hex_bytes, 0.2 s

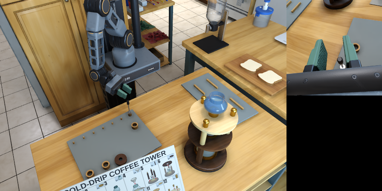R -138 796 861, 80 34 -50, -53 0 -85, 33. Base. Camera 1837, -5 69 72, 100 7 0

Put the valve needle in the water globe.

79F800816800800800A5E800800800
